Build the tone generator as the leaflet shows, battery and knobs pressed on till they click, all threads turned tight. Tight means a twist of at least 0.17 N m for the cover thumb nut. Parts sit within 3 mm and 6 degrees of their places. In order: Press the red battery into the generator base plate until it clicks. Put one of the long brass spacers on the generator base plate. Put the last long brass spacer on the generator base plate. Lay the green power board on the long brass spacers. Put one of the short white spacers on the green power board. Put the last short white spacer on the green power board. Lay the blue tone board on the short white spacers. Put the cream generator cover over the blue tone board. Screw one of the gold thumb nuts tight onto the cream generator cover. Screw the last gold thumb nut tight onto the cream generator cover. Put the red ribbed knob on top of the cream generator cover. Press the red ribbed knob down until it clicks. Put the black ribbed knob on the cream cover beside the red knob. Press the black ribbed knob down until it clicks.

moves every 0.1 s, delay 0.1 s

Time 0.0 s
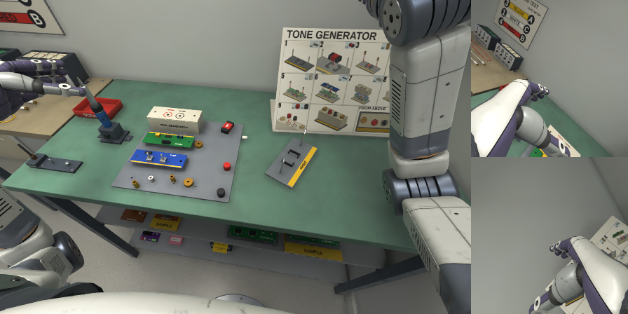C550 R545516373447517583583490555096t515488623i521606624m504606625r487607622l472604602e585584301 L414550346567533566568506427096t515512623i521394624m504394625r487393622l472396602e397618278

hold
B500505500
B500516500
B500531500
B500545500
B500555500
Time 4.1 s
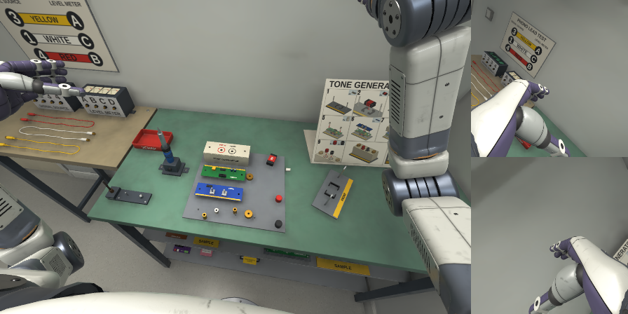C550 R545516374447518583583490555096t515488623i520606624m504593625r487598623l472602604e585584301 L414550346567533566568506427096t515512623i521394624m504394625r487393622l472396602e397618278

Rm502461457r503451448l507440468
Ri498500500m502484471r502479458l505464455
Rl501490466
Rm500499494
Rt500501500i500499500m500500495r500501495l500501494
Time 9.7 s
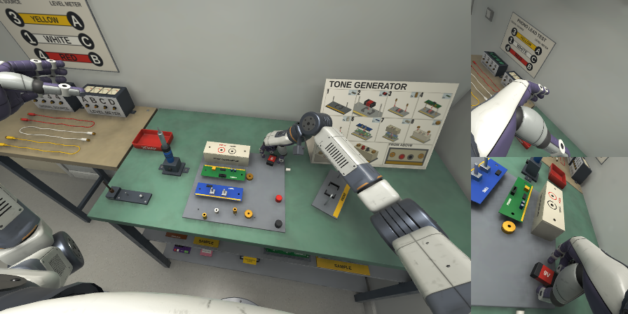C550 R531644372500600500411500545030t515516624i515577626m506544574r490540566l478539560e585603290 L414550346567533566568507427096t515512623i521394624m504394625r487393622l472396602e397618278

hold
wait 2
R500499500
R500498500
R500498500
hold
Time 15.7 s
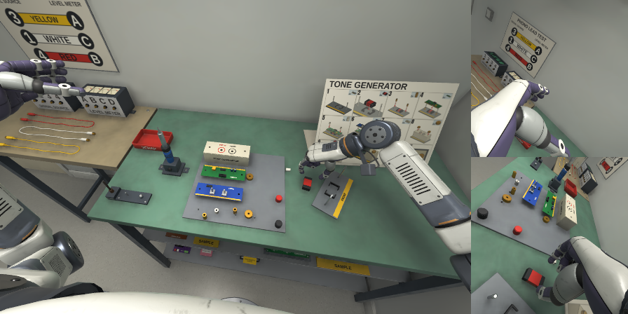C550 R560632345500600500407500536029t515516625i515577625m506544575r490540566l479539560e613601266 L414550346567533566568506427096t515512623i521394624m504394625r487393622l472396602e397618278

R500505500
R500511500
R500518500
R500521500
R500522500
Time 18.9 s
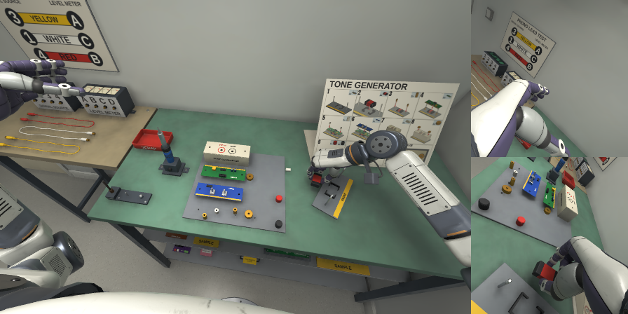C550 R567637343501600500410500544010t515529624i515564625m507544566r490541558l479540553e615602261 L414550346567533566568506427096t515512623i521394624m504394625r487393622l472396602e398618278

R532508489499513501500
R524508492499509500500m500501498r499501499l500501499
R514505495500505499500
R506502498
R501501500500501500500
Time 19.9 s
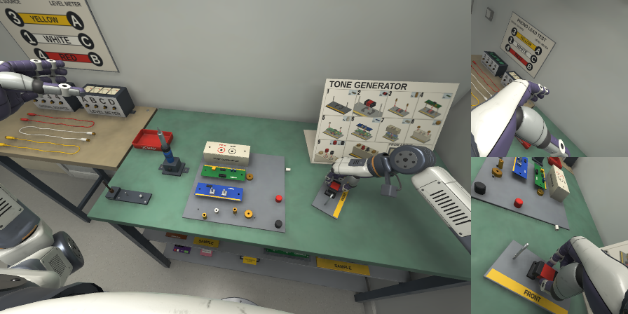C550 R580640338501600498420502559011t515529624i515564625m507545562r490542556l478541551e621599249 L414550346567533566568506427096t515512623i521394624m504394625r487393622l472396602e397618278

R497502503489499496500
R499503502494500497500
R501503501498500498500
R502502501
R500501501503500497500
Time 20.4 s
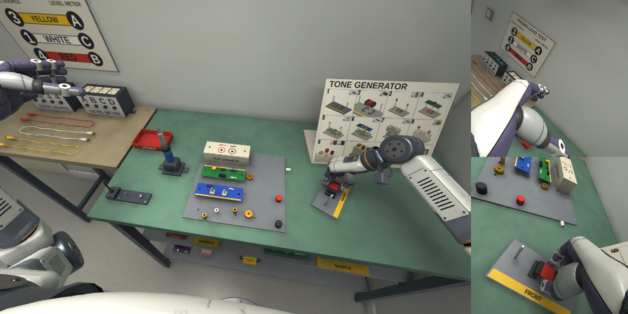C550 R579642339506599485419514558011t515529624i515564625m507545562r490542556l478541551e619599256 L414550346567533566568506427096t515512623i521394624m504394625r487393622l472396602e397618278

R499502500506500495500
R498501499506499496500
R498501500504499499500
R499501500505500504500
R501502499507500509500
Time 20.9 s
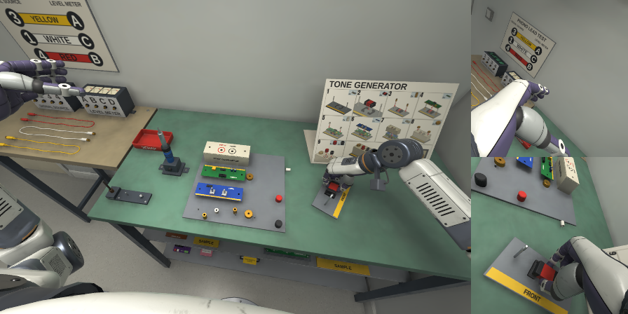C550 R579642339511599493420513558011t516529624i515564625m507545562r490542556l478541551e620599254 L414550346567533566568506427096t515512623i521394624m504394625r487393622l472396602e397618278

R502503498506500509500
R501503498504500506500
R501502499502500503500
hold
hold
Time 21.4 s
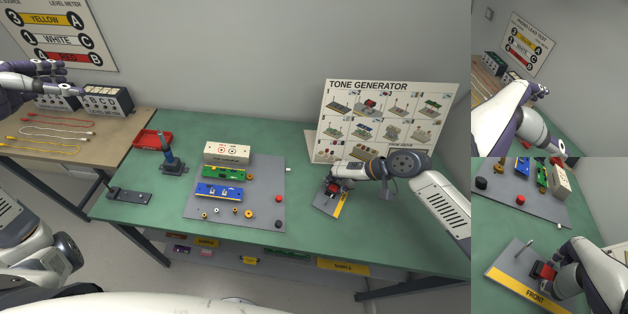C550 R579643338500600501419499559011t516529624i515564625m507545562r490542556l478541551e621600248 L414550346567533566568506427096t515512623i521394624m504394625r487393622l472396602e397618278

hold
R500501500t502530489i505471488m500500501r500501500
R500503500t504536485i507466484
R500505500t504536484i506466483
R499508500t504536484
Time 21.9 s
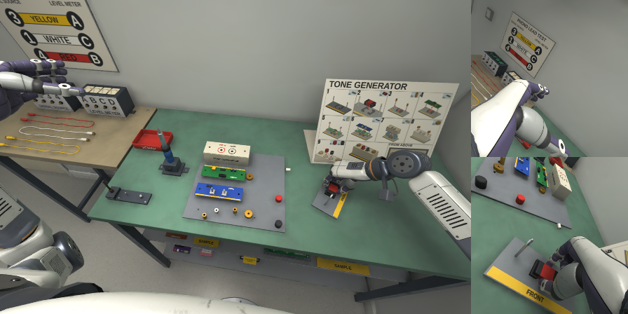C550 R579644339500600501419499559010t515529624i516564625m507545563r490543556l478541551e621600248 L414550346567533566568506427096t515512623i521394624m504394625r487393622l472396602e397618278

R500512500
R500515500
hold
hold
R500511500
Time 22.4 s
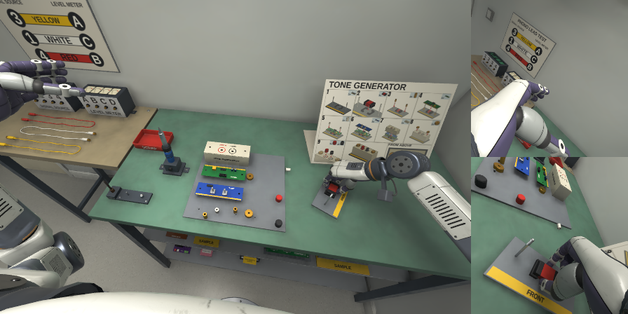C549 R580644340500600502419499559010t515529624i515563625m507545563r490543556l478541551e621601249 L414550346567533566568507427096t515512623i521394624m504394625r487393622l472396602e398618279

R500507500
R500503500
R500501500
R500500500
hold
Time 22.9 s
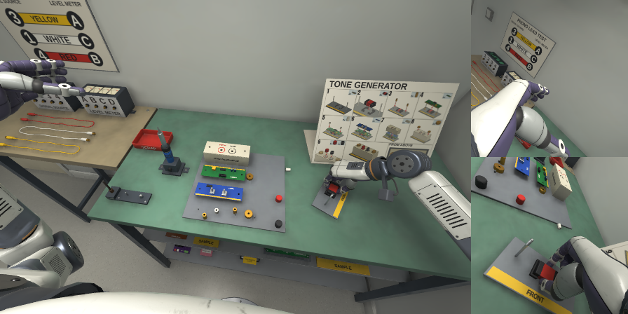C550 R579644338500600501419499559010t515529624i515563625m507545563r490543556l478541551e621600248 L414550346567533566568506427096t515512623i521394624m504394625r487393622l472396602e397618278

hold
Rt502519494i503481494
Rt499500500i500499500
Rt500498500i500502500
Rt500496500i500504500
R500501500t500492500i500508500m500500502r500499502l500499501
Rm500498506r500498504l501497503
Rt500496500i500506500m500498508r500499503l501498505
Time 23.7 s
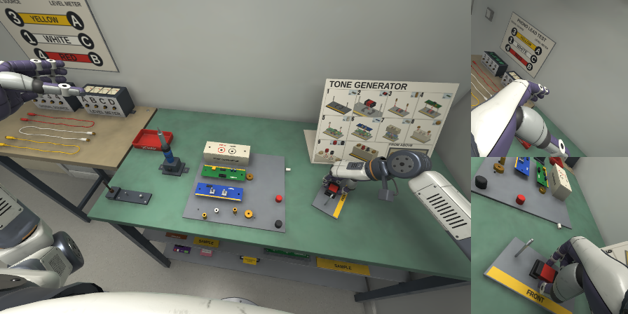C550 R579644338500600501419499559020t515523624i515570626m507545565r490542557l478541552e621600248 L414550346567533566568506427096t515512623i521394624m504394625r487393622l472396602e397618278

Rm499499507r500499506
R500499500t500501500m499500505
R500497500i499500500r500499505l500500502
R500493500i499498500r500500502
R500489500i500498500r500500502l500500502
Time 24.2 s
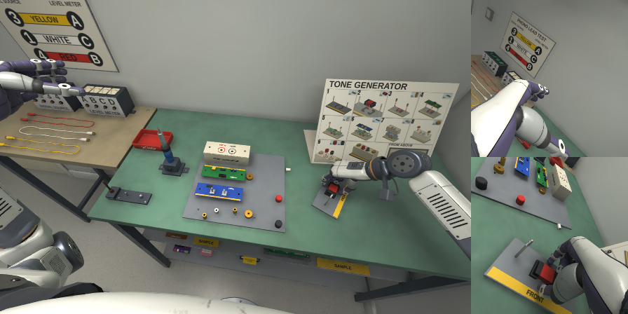C550 R579643338500600501419499559023t515521624i515575626m506543574r490540565l478539557e621600248 L414550346567533566568506427096t515512623i521394624m504394625r487393622l472396602e397618278

R500487501
R499487502l501500502
R499491502
R500496501
R500499500
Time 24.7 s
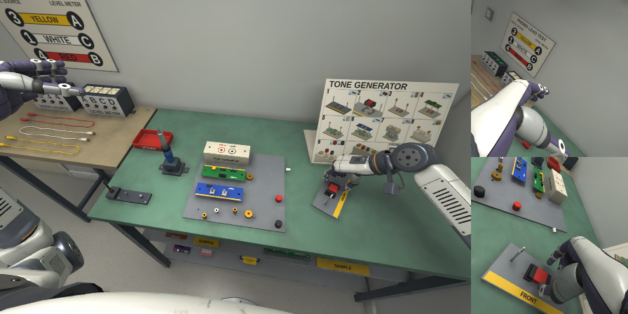C550 R579638339500600501419499559022t515521624i515573626m506543574r490540566l479539559e622598249 L414550346567533566568506427096t515512623i521394624m504394625r487393622l472396602e397618278

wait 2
Rt500505500i500494500
hold
Rt500505500i500494500
Rt500504500i500494500
Rt500504500i500494500
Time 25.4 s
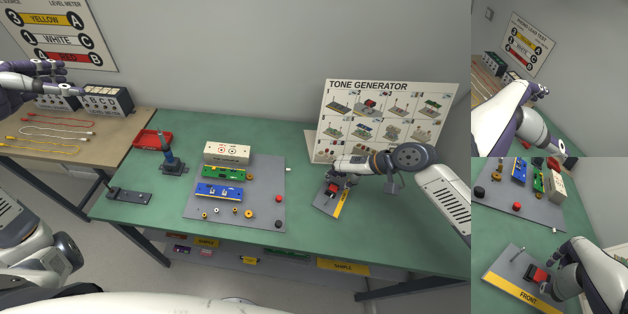C550 R579637339500600501419499559015t515526624i515568626m506543574r490540566l479539560e622598249 L414550346567533566568506427096t515512623i521394624m504394625r487393622l472396602e397618278

Rt500504500i500494500
Rt500504500i500493500
Rt500504500i501493500
Rt500505500i501493500
Rt500505500i501493499
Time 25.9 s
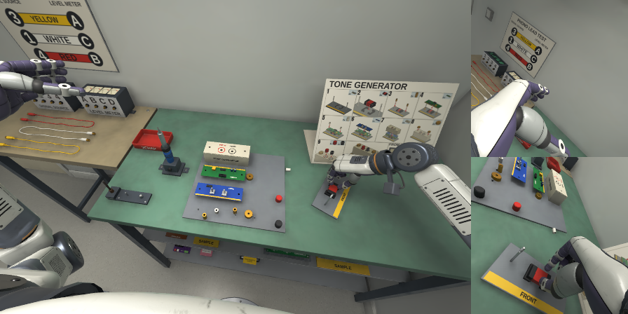C550 R579637339500600501419499559004t515532624i516558626m506543574r490540566l479539560e622598249 L414550346567533566568506427096t515512623i521394624m504394625r487393622l472396602e397618278

Rt500505500
Rt500505500
Rt500505500
R500501500t500505500
R501503500t500506498i501495499r500500499
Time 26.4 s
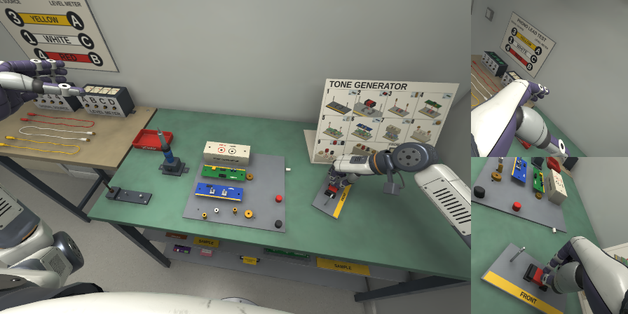C550 R579637339500600501419499559000t515539625i517552625m506543574r490540566l479539560e622598249 L414550346567533566568506427096t515512623i521394624m504394625r487393622l472396602e397618278

R501505500t500506497i501493498m500500497r500500497l500500497
R500506500t500504498i501494498
R500507500m501500497r500500497
R500508500t501505499m501500497r500500497l500501498
R500509500r500501498
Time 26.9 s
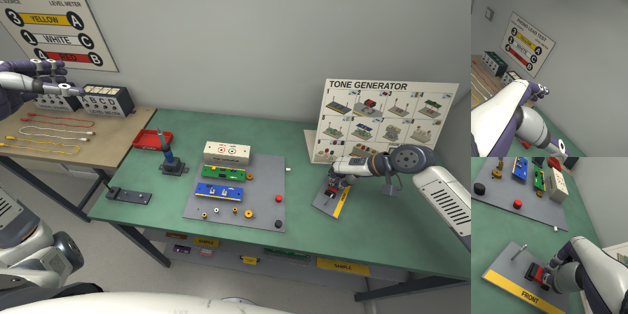C550 R579640339500600501419499559000t515540624i517551625m506544571r490540563l479539557e622599249 L414550346567533566568506427096t515512623i521394624m504394625r487393622l472396602e397618278

R500512500500500500500t501512496i502488496r500501498
R500515500t502520492i503480491m500500498r500501498l501501498
R500518500t502522491i504478490m500500497r500500497
R500519500m500500497r500501497l500501498
R499518500m500500497r500501497l500500498
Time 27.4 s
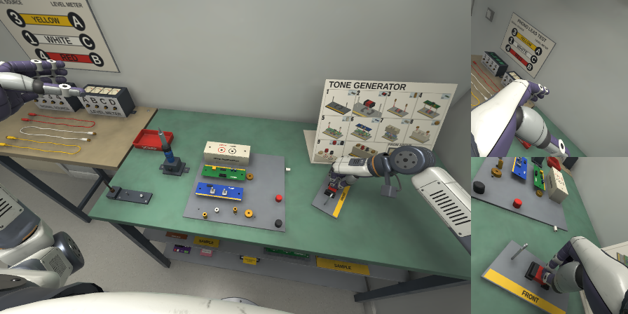C549 R580640340500600502419499559000t515541624i518550625m507544567r490541560l479541554e622600250 L414550346567533566568507427096t515512623i521394624m504394625r487393622l472396602e398618279

R500512501m500501498l500501498
R500505501m500501498r500501498
R500500501
R500496501
R500495500t503520492i504482492
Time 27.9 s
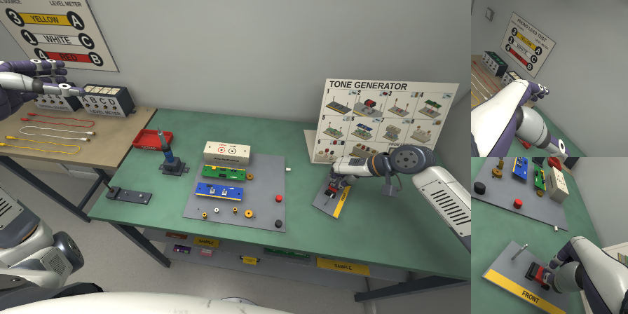C550 R579640339500600501419500559000t515541624i517549625m507545563r490543556l478542551e622599249 L414550346567533566568506427096t515512623i521394624m504394625r487393622l472396602e397618278

Rt503519493i503482492
Rt503519492i504482492
Rt502511496i502490496m500501498r499501498l500501498
Rt501503498i501498499
Ri501498499m500500501r500500501l500499501
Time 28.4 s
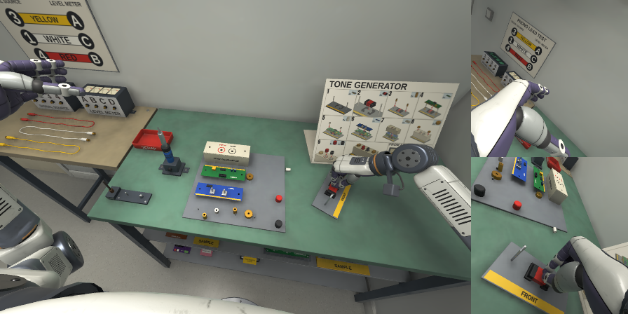C550 R579638339500600501419499559000t514541624i517550625m507545563r490543556l478542551e622599249 L414550346567533566568506427096t515512623i521394624m504394625r487393622l472396602e397618278

Rm500499504r500499504l501498503
R500499500t501503499m500499505r500499504l501498504
R500501501r500499503
R500503501
R500506500m500500501
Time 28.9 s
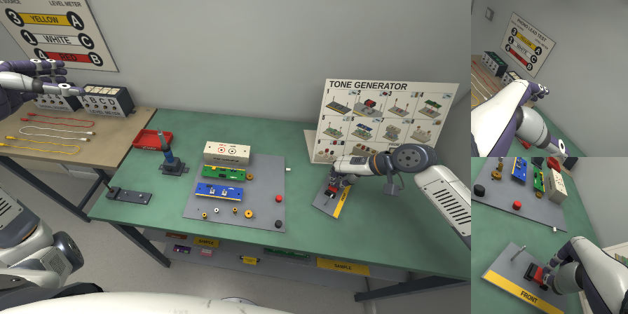C550 R579638339500600501419499559000t514540624i517551625m507544566r490542559l478540554e622599249 L414550346567533566568506427096t515512623i521394624m504394625r487393622l472396602e397618278

R500508500r500500501l500500501
R500509500
R500511500t501507498i501494498m500499501
R500515500t502516494i503486494
R500518500t503522491i504480490m500500498r500500498l501500498
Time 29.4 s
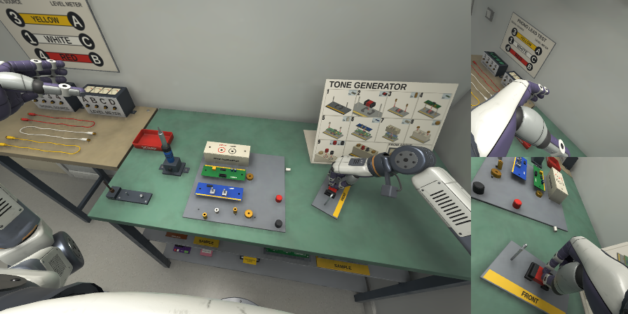C550 R580640340500600502419498559000t515540624i518550625m507544568r490542560l478540555e622600249 L414550346567533566568507427096t515512623i521394624m504394625r487393622l472396602e398618279

R500522499i499481491l501501498
R499525500i497485492m500500497r500501497l501501498
R501526503i502483492m500500497l500501498
Rt506520493m500501498r500501498
R502521504t507521493m500501498
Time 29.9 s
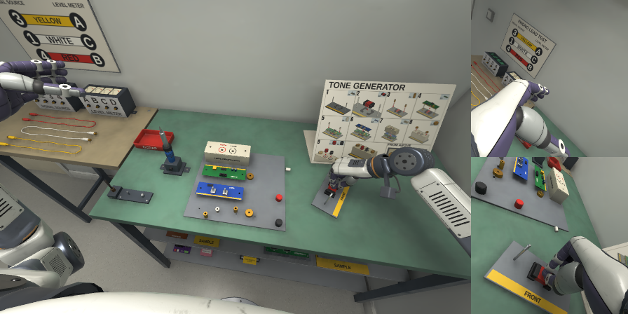C549 R580640340500600503419499559000t511542623i518546624m507544565r490542558l479541552e622600251 L414550346567532567569507427096t515512623i521394624m504394625r487393622l472396602e399618280

R502513505
R501505505
R501498505t506516495i502487494
R501495503t506510497i501492497m500500502r500500501l500500501
R500495500t506506499i500496499m500499503r500499502l501499502
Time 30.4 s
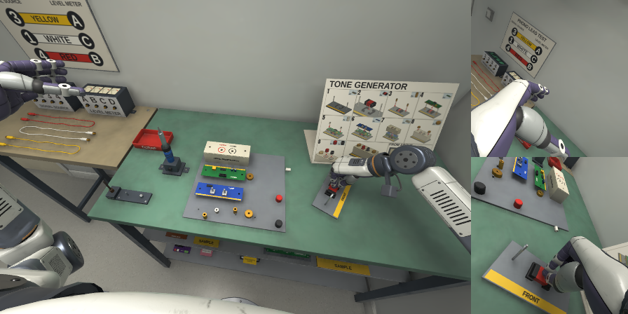C550 R579640339500600501419500559000t509544623i518547624m507545563r490543557l478542551e622599249 L414550346567533566568506427096t515512623i521394624m504394625r487393622l472396602e397618278

Rt506505499i499497499m500499504r500499503l501499503
R500499499t506500501i500502501m499499505r500498504l501499504
Rm499500506r500499505l500499504
Rt506505499i500498499m500500505l500499503
Rt505505499i500498499m500500502
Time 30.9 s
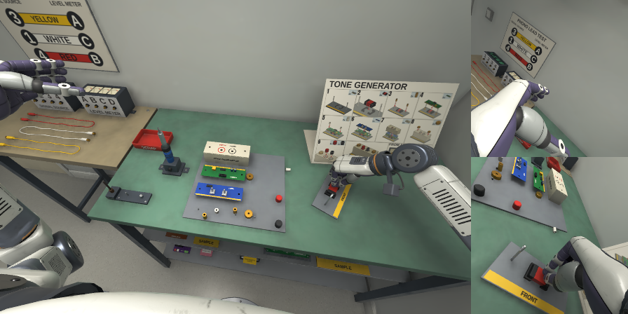C550 R579638339500600501419499559000t510541624i517550625m506543569r490541562l479540556e622599249 L414550346567533566568506427096t515512623i521394624m504394625r487393622l472396602e397618278

Rt505501500i500502501m500500501r500500501l500500501
Rt504501500m500500501r500499502l500500501
Ri500503501m500500502l500500501
Rt504503499i500501500
Rt504504499i500498500
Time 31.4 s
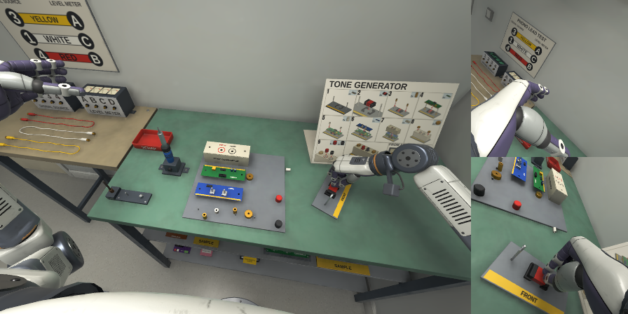C550 R579638339500600501419499559000t511541625i517550625m506543573r490540565l478539558e622599249 L414550346567533566568506427096t515512623i521394624m504394625r487393622l472396602e397618278

Ri500499499m500500499r500501499
hold
Rt504505498i501497499m500500497r500501498l501500498
R500500500m500500497r500500497
Rt503504499m500500497l500500498
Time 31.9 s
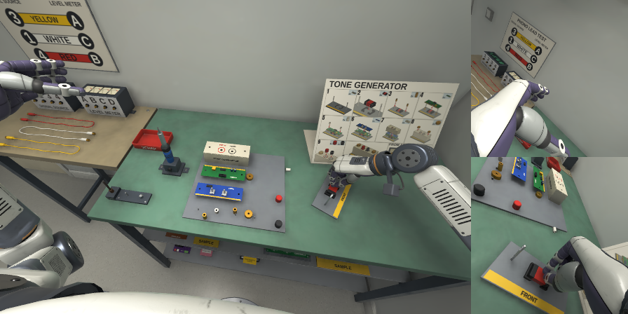C550 R579638339500600501419499559000t511542624i518551625m506544572r490541564l479539558e622599249 L414550346567533566568506427096t515512623i521394624m504394625r487393622l472396602e397618278

R500501500i500497499l500501498
R500504500r499501499
R500507500m500500499
R500508500t503503499r500500499
R500508500
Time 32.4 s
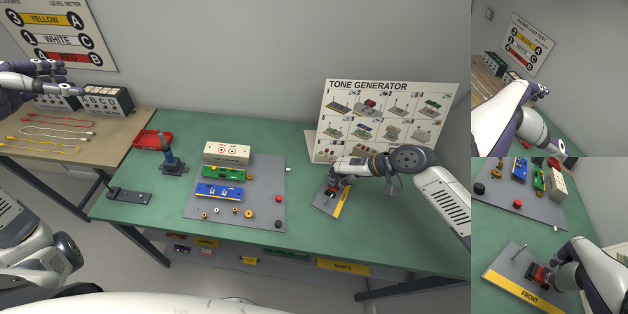C550 R579640339500600501419499559000t511542624i518551625m506544569r490541561l479540555e622599248 L414550346567533566568506427096t515512623i521394624m504394625r487393622l472396602e397618278

R500511500t504511496i502490496
R500515500t505519492i503483492m500500498r500501499l500500499
R500518499t505522491i503480491m500500497r500501498l500501498
R500520500m500500497r500501497
R501524501m500501497l500501498
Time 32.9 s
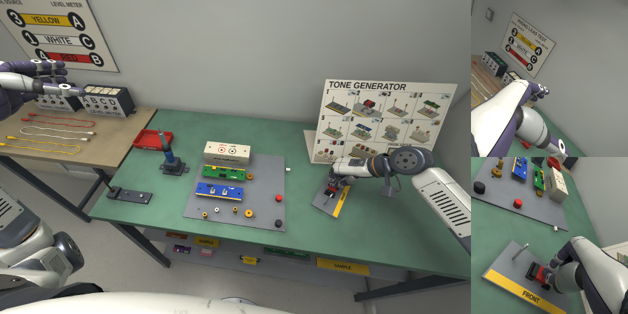C549 R580640340500600502419498559000t510543623i517548624m506544567r490542560l478541554e622600250 L414550346567533566568507427096t515512623i521394624m504394625r487393622l472396602e398618279

R501527502i504482491r500501498l500501498
R501529502t507518494i503486494
R501530502i503485493l500500499
R501528502t506516496i502488495
R501520502t505504500i500499500m500500503r500499502l501498502
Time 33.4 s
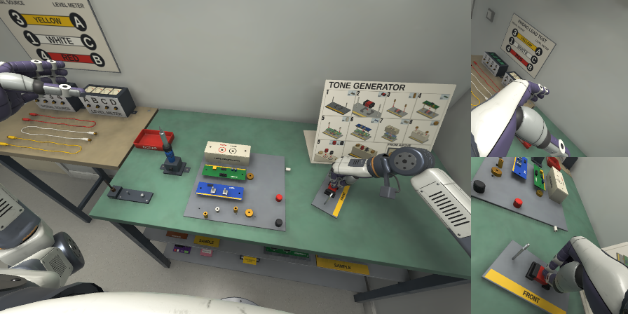C549 R580640341500600504420498559000t510543623i517548624m506545564r490543557l478542551e622600251 L414550346567532567568507427096t515512623i521394624m504394625r487393622l472396602e399618280

R500510502t505500501i499503501m500499506r500498505l501498504
R500502503m500499507r500498506l501498505
R501496502t506506498i501494498m500499505r500499505l500499505
R500495500t506517494i503484493m500500501r499500500l500500501
Rt506516494i502485494m500500497r500500497l500501498
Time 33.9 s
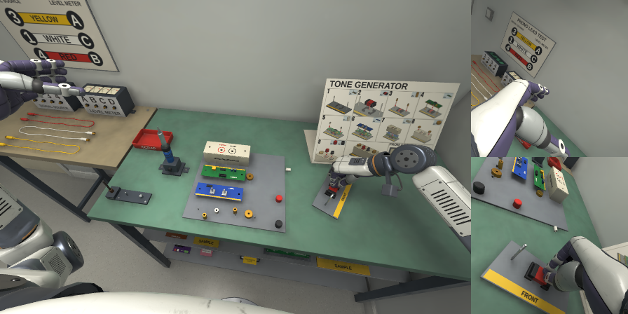C550 R579639339500600501419500559000t511542624i517551625m506543571r490540563l479539557e622599248 L414550346567533566568506427096t515512623i521394624m504394625r487393622l472396602e397618278

Rt507519493i503483493r500500497
Rm500500497r500500497l501501498
Rt506500501i499503501m500500499r500501500l501500500
Rm500500503r500500502l500499502
Rm500500505r500500504l500499503
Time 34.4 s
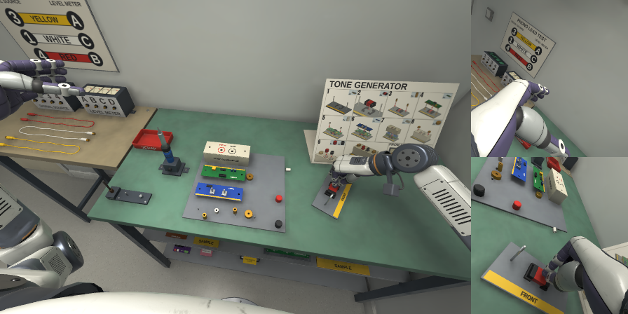C550 R579638339500600501419499559000t509543624i518548625m506543567r490541560l479541554e622599249 L414550346567533566568506427096t515512623i521394624m504394625r487393622l472396602e397618278

Rt506508498i501493498m500500502r500500502l500500501
Rt505504499i501497499m500501498r500501499l500500499
Rm500500499r500500499l500500499
Rl501500500
Rt504504498
Ri501497499m500500499
Rr500500499l500500499
